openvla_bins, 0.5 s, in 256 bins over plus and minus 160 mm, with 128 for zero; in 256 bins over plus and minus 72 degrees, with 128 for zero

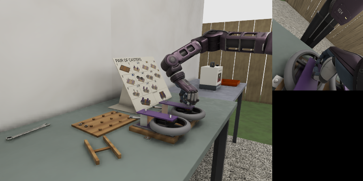R 226 64 808, -1 98 21, 75 14 -64, 5, tips 15 24 90, 16 47 92, 5 37 62, -8 33 56, -18 33 50. Base. Camera 307, 1 -98 -21

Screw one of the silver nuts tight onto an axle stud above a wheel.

126 128 129 127 207 145 2 128 131 126 129 124 127 128 128 124 128 128 125 128 128 126 128 128 128
